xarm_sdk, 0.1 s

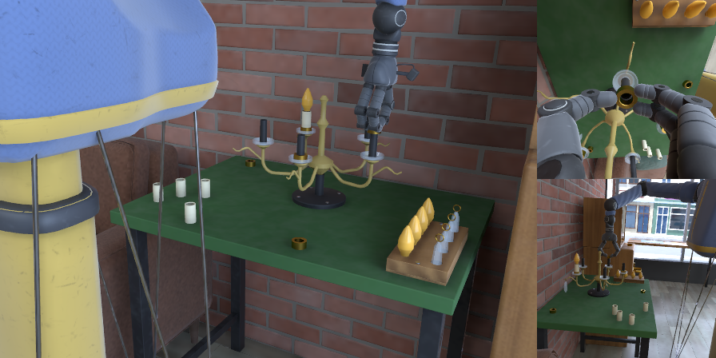R 683 -257 227, -3 3 -100, -100 0 3, 24, tips 0 -26 159, 15 20 160, -15 21 160. Base. Camera -544 -728 520, 80 51 -32, 54 -84 2
arm.set_servo_cartesian([683.0, -257.1, 227.4, 178.1, 1.9, -90.1])
arm.set_gripper_position(133)
arm.move_thumb(0.0, -25.6, 158.5)
arm.move_index(15.2, 20.3, 160.0)
arm.move_middle(-15.2, 21.2, 160.2)
base.move(0.0, 0.0, 0.0)

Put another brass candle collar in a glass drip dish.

arm.set_servo_cartesian([683.0, -257.0, 211.8, 178.2, 1.9, -90.1])
arm.set_gripper_position(52)
arm.move_thumb(0.0, -20.8, 156.6)
arm.move_index(15.2, 17.2, 158.6)
arm.move_middle(-15.2, 16.4, 158.0)
